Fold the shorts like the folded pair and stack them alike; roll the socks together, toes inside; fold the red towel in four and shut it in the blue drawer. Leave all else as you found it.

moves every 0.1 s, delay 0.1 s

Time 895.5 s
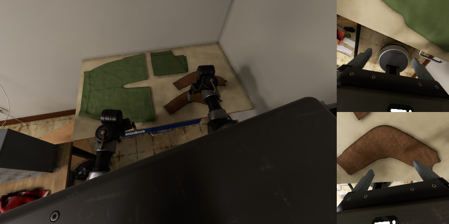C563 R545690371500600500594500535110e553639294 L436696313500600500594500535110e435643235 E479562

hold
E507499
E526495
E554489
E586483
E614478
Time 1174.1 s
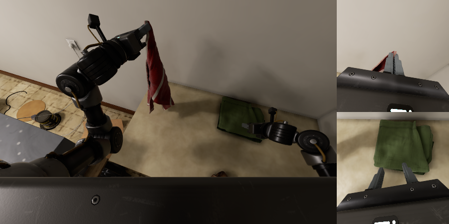C559 R605670329500582557600500500050e625623230 L480563367553497585575456451003e439627294 E500558

L475507495499501501500e449498500
L479509495499501501500e461500494
L484510495499501502500e473502491
L492513496499501502500
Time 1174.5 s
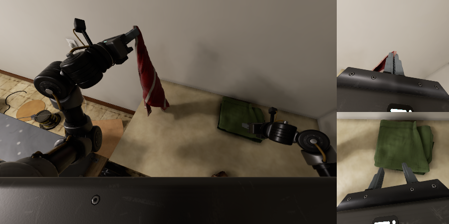C559 R605669329501582557600500500050e626623230 L471566365554499584576456451003e421626294 E500558

R501501499 L497515496498501502500
L499520497497502503500
L500525497496502504500
L502531497496502504500
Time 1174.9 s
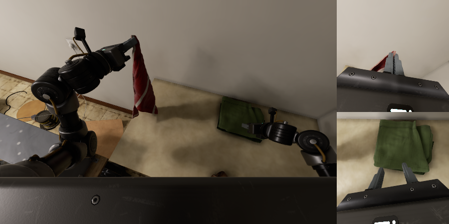C559 R605670329500582557600500499050e625623230 L469574363556504583576458451003e416628290 E500558

L503533497496502504500
L505534496496502505500
L506533496496502505500
L508531496495502505500e508509487
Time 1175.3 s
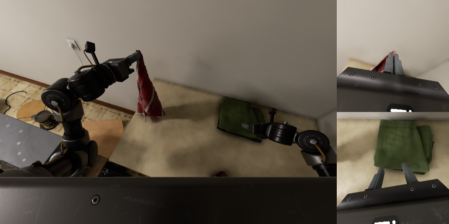C559 R605670329500582557600500500050e625623230 L471589362557514581578460452003e417634280 E500558

L511527495495502505500
L517523494495503505500
L523522494496502505500
L529520493496502505500
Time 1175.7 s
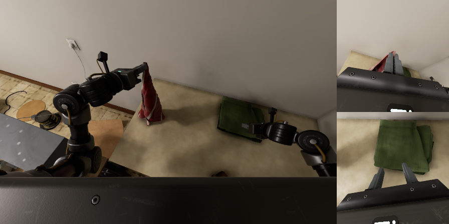C559 R605670329500582557600500499050e626623229 L478600360558524578579462452003e422637277 E500558

L531519492495502505500
L530517492495502505500
L528517493496502504500
L526516493497502504500
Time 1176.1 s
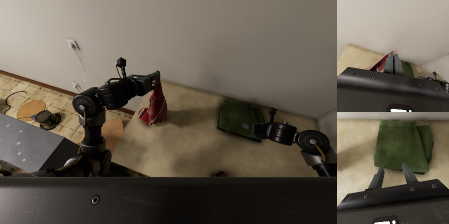C559 R605670329500582557600500499050e625623230 L489606357558532575580464453003e429638277 E500558

L525515493497502503500
L524514494497502503500e527504488
L523514494497501503500e527504487
L522513494497501503500e524503486
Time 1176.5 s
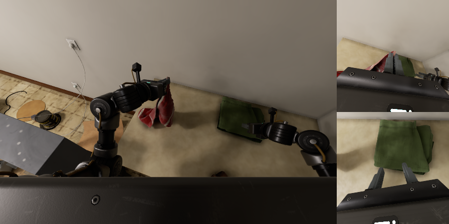C559 R605670329500582557600500499050e626623230 L499613354559537572581466452003e439639272 E500558

L521512495498501503500e520503487
L520511495498501503500e510502491
L520510495498501503500e500502495
L519509495498501502500e499501496
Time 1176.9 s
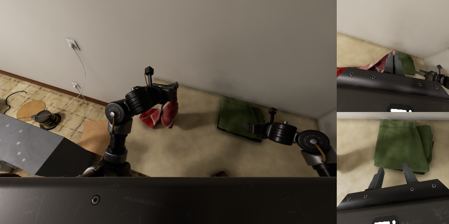C559 R605670329500582557600500500050e626623230 L508617352558543569581467452003e447640267 E500558

L518509495498501502500
L518508496498501502500
L517508496498501502500
L510505497
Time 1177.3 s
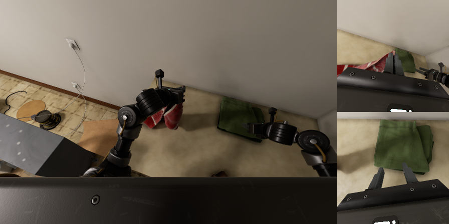C559 R605670329500582557600500499050e626623230 L516621350558547567582468452003e448641266 E500558

hold
hold
L500499500
hold
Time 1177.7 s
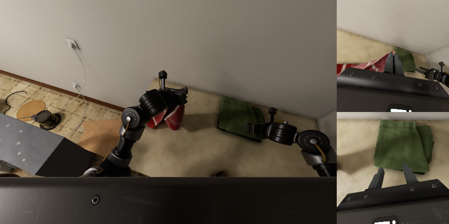C559 R605670329500582557600500500050e626623230 L518622350558547567582468452003e447641266 E500558

hold
hold
L499500500
hold
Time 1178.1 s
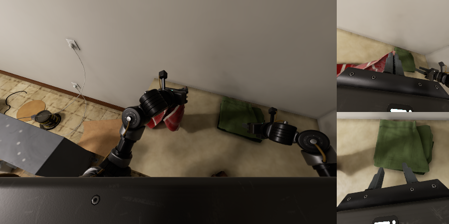C559 R605670329500582557600500500050e626623230 L518622350558547567582468452003e447641266 E500558

hold
hold
hold
hold
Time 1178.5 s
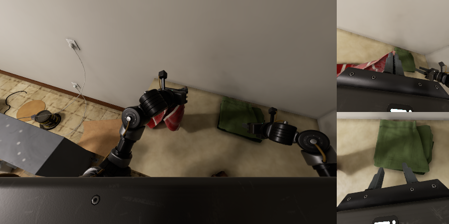C559 R605670329500582557600500500050e626623230 L518622350558547567582468452003e447641266 E500558

hold
hold
hold
hold
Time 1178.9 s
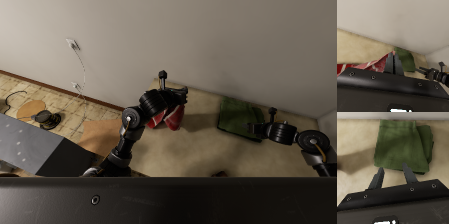C559 R605670329500582557600500500050e626623230 L518622350558547567582468452003e447641266 E500558

hold
hold
hold
B500500499
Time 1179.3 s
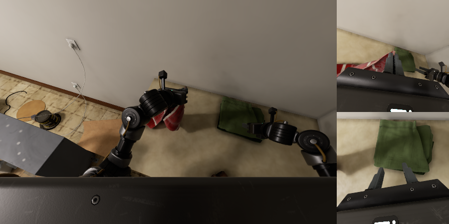C559 R605670329500582557600500500050e626623230 L518622350558547567582468452003e447641266 E500558

B500500491
B500500474
R501500499 L501499499 B500500456
L503499499500501501500 B500500445
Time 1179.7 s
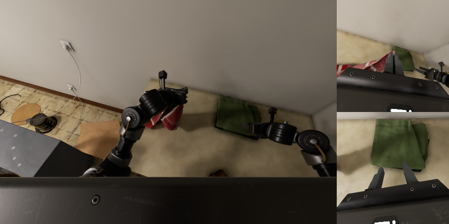C559 R605670329501582557600500499050e626623232 L518622350558547567582468452003e447641265 E500558

R502500498 B500500445
B500500453
B500500468
R498499501 L497500500 B500500487
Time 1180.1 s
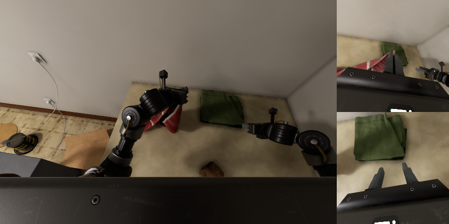C559 R605670329500582557600500500050e625623231 L518622350557548566582469452003e447641266 E500558

R497499502
hold
L500500500
hold
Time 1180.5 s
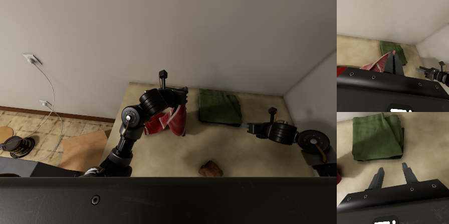C559 R605669329500582557600500500050e626623229 L518622350558548566582469452003e449641266 E500558

hold
hold
hold
hold
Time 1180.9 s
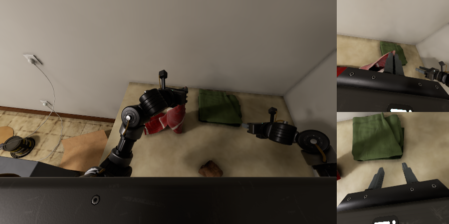C559 R605670329500582557600500500050e626623230 L518622350558548566582469452003e448641266 E500558

hold
hold
hold
hold
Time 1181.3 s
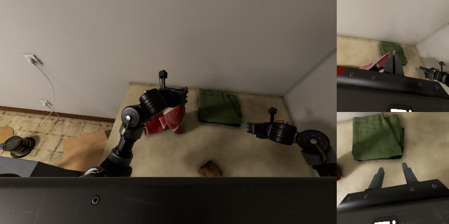C559 R605670329500582557600500500050e626623230 L518622350558548566582469452003e448641266 E500558

hold
hold
hold
hold
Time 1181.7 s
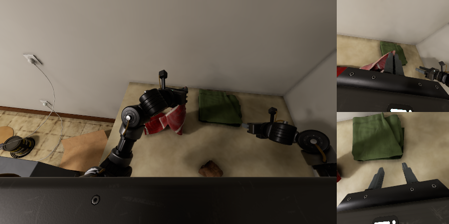C559 R605670329500582557600500500050e626623230 L518622350558548566582469452003e448641266 E500558

hold
hold
hold
hold
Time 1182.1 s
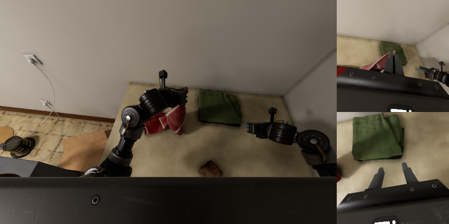C559 R605670329500582557600500500050e626623230 L518622350558548566582469452003e448641266 E500558

hold
hold
hold
hold
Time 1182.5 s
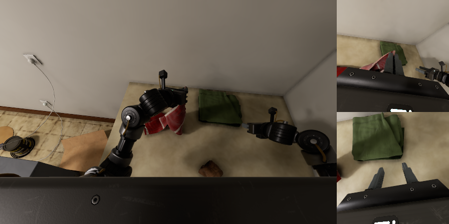C559 R605670329500582557600500500050e626623230 L518622350558548566582469452003e448641266 E500558

hold
hold
hold
hold
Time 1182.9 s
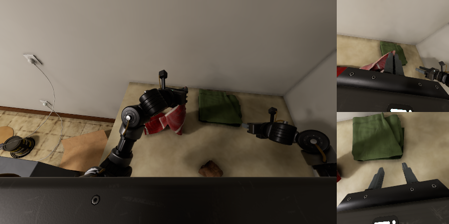C559 R605670329500582557600500500050e626623230 L518622350558548566582469452003e448641266 E500558

hold
hold
hold
hold
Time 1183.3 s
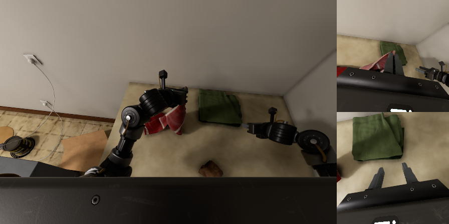C559 R605670329500582557600500500050e626623230 L518622350558548566582469452003e448641266 E500558

hold
hold
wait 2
Le491499507
Le474496520
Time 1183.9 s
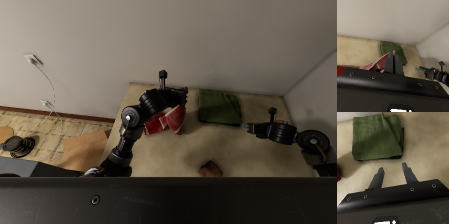C559 R605670329500582557600500500050e626623230 L518622350558548566582469452003e448641266 E500558

Le462492530
Le460487534
L500500500e462483535
Le464479535
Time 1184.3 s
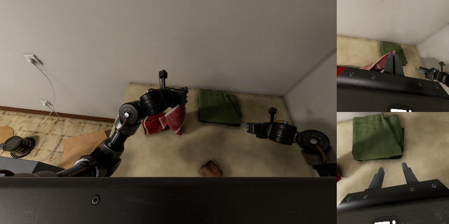C559 R605670329500582557600500500050e626623230 L518622350557548567582469452003e435637277 E500558

Le467476535
Le470473535
Le472470535
Le475466534
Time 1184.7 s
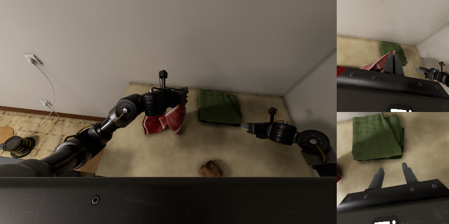C559 R605670329500582557600500499050e626623230 L518622350557548567582469452003e421628292 E500558

L501502499e482467530
L508506497499501501500e497481518
L515510494498502502500e511495508
L520511493498502502500e518502502
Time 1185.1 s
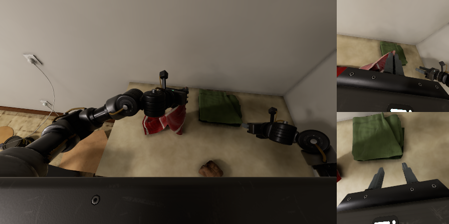C559 R605669329500582557600500499050e626623230 L519623349557548566582469452003e415616303 E500558

L520512493498501502500e519503501
L520514493498501503500e519503500
L519515492498501503500e518503500
L519516492498502502500e518503499
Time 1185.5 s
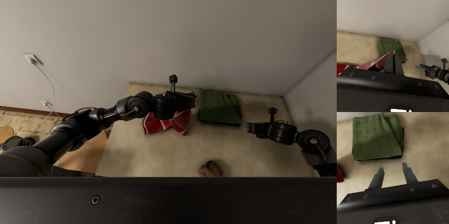C559 R605669329500582557600500500050e626623230 L527628347557552564582470452003e422617304 E500558

L520518492497501502500e518503499
L520519492497501503500
L519521491497502503500
L519524491497502503500
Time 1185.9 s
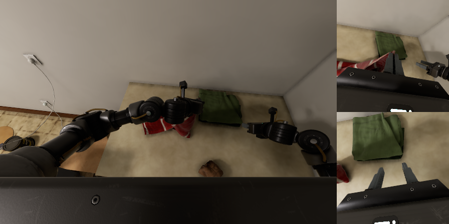C559 R605669329500582557600500500050e626623230 L535636344555557561583471452003e430618303 E500558

L519526491497502503500
L518528492497501503500
L517530491497501503500e517501498
L516532491497502503500e516500498
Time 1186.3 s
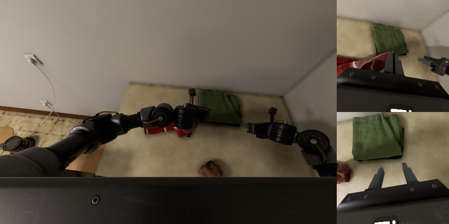C559 R605670329500582557600500499050e626623230 L543647340554562557583472451003e437620302 E500558

L515532492497502503500
L514533492497502503500
L512532493498501503500
L511532493498501502500
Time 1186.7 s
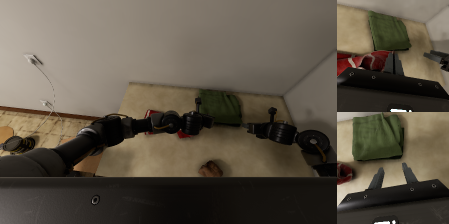C559 R605670329500582557600500499050e626623230 L550662336552567553583474450003e446621299 E500558

L510532493498501502500
L509531494499501502500e514502495
L507530496499501502500e513501496
L505528497e512502494
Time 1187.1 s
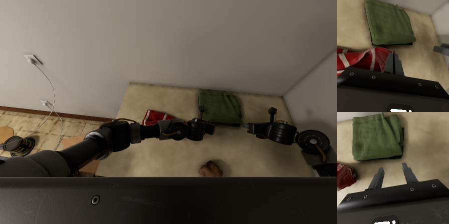C559 R605670329500582557600500499050e626623230 L554674334551569551583475450003e450622297 E500558

L504528497e511503492
L503526497
L502525498
L502523498
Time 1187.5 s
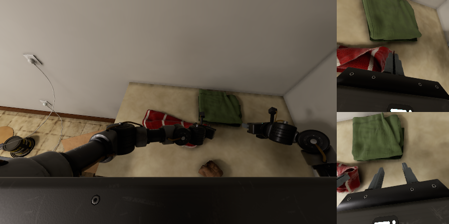C559 R605670329500582557600500499050e626623230 L556685333551570550583476450003e455624294 E500558

L502522498
L501522499
L501520499
L500512500
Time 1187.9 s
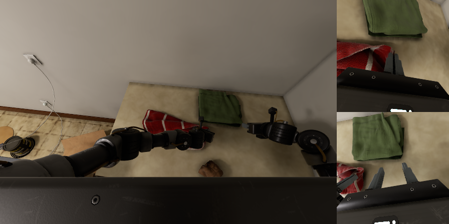C559 R605670329500582557600500499050e626623230 L557695332551570550583476450003e460625289 E500558

L500504499
hold
hold
hold
Le501496505
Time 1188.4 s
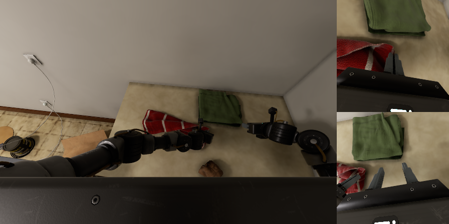C559 R605670329500582557600500500050e626623230 L557698332551570550583476450003e461626288 E500558

Le502493509
Le503491510
L500500500499500501512
L501500500
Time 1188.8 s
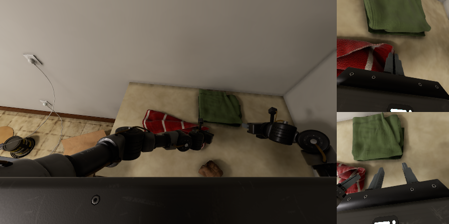C559 R605670329500582557600500500050e626623230 L557698332551570550583475450003e462623291 E500558

L501499500500500500529
hold
hold
L500500500
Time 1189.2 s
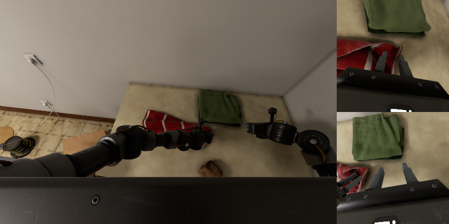C559 R605670329500582557600500499050e626623230 L558698332550571550583476450032e463623291 E500558

L500497500500500500506
L500490499
L499484499500500500504
L498481498
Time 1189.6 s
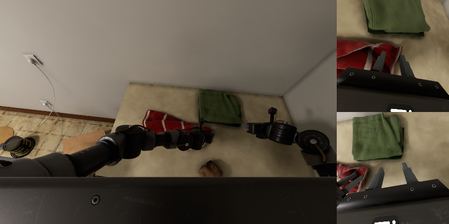C559 R605670329500582557600500500050e625623230 L558697332550571550583476450038e462623291 E500558

L498485498
hold
hold
hold
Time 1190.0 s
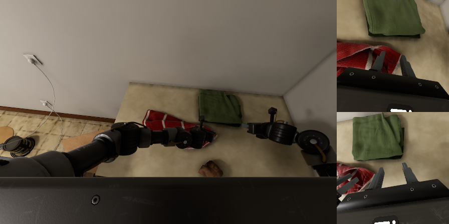C559 R605670329500582557600500500050e626623230 L557691332550571550583476450042e458622294 E500558

hold
hold
L493487497
L485474495
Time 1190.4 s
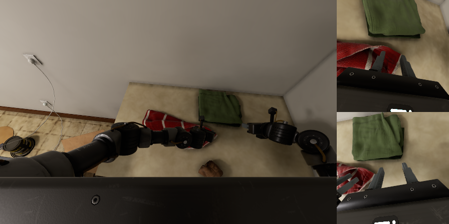C559 R605670329500582557600500500050e626623230 L557691332550571550583476450042e458622294 E500558

L479470495
L477475494
R498500500499501500500 L472482495499497501500e471500507
R497501499498502501497 L467488496497494502500e471502503
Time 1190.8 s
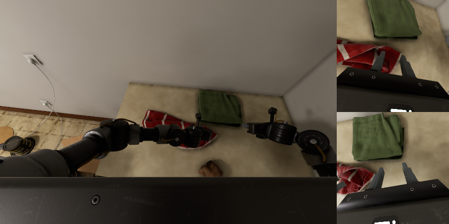C559 R605670329500582557600500500050e626623230 L550680329550571550583476450042e447622298 E500558

R492503499498504501500 L461491496496492503500
R487505499497504502500 L455493496496491504500
R480505499497504502500 L448495495495490504500
R477506499497504502495 L444496496495489504500e462513481
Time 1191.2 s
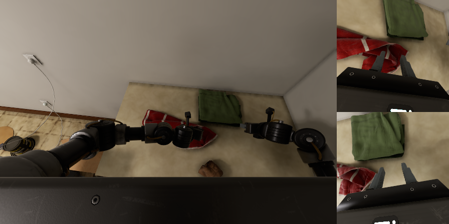C559 R602671329501584555600502495047e624624232 L534676327542575551589477460042e433624297 E500558

R474508499497505501500 L442498496494488504500e464515475
R474509500496505501500 L442499497494488504500e469519466
R475509500496503502500 L445502498494488505500e479525454
R476509500496501502500 L447505499493489506500e493528445
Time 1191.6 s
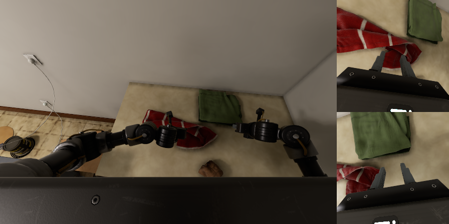C559 R591674329503587550599504488042e617630240 L508674326528582550596480479042e417634281 E500558

R476510500495500502500e492503521 L450508500493490506500e504526444
R476510501495500501500e497499525 L450511501493490507500e510521449
R478510502495500501500e499497524 L454514503493491506500e512515461
R478511502496499501500e497497522 L458515504493491506500e511509471
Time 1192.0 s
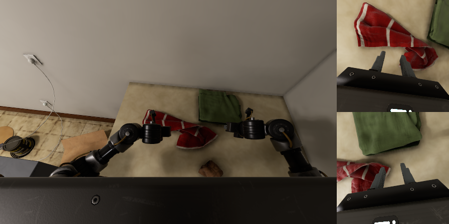C559 R582678330502589545599505487042e614631247 L489677327516588546599486493042e418642264 E500558

R478510503496499501500e497497521 L460516504493492505500e507506479
R479510502496500501500e496498520 L463515504494493505500e504503487
R480509502497500501500e491501517 L465515504495493505500e500501494
R482509502497500501500 L470515504495493504500
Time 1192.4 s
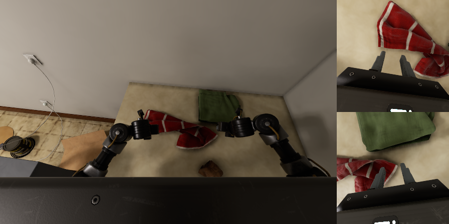C559 R573682330500592540599506487042e613630255 L472683328505592538600493505042e421645254 E500558

R488505501 L481510503
L493503501
L499500499500500501500
L501499499
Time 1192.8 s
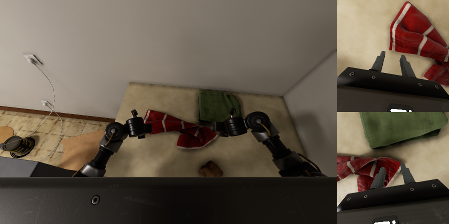C559 R568685331500593538599506487042e610631258 L464687329500594534599496511042e421645253 E500558

hold
hold
hold
R499499502500501501500
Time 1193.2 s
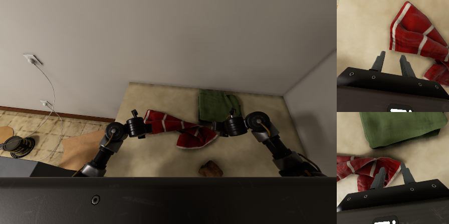C559 R568684331499593538599506487042e609631258 L464687329499594534599497511042e421645253 E500558

R498498507502505502500
R496497514504511503500
R495495520505518504500
R495493524506524506500e481510499
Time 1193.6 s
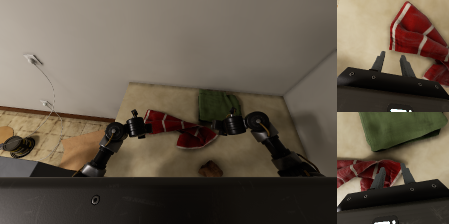C559 R567684334500592540597509480042e608632258 L464687329499594534599497511042e421645253 E500558

R497492526507530507500e478512497
R500493523506535508500e475513496
R504495517504539509500e472512497
R507498509501544510500e470512496
